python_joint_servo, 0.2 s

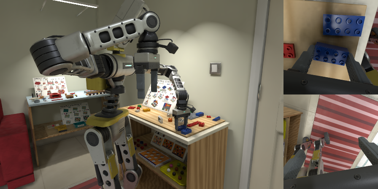R joints 107 75 -83 116 -75 109 -136, 350 -330 351, 0 0 -100, 0 -100 0, 110. L joints 76 49 -111 108 70 -64 25, 374 213 31, 0 0 -100, -65 -76 0, 62. Torso joints 478. Base. Camera 538 -841 442, -38 91 -18, 92 38 -2
right.servo_j([1.872, 1.308, -1.454, 2.027, -1.310, 1.898, -2.374])
right.gripper.move(0.110)
left.servo_j([1.331, 0.862, -1.941, 1.885, 1.219, -1.110, 0.434])
left.gripper.move(0.062)
torso.move(0.478)
base.move(0.000, 0.000, 0.000)

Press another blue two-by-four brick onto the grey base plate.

right.servo_j([1.871, 1.309, -1.454, 2.029, -1.311, 1.896, -2.374])
left.servo_j([1.373, 0.885, -1.951, 1.914, 1.246, -1.124, 0.434])
left.gripper.move(0.053)
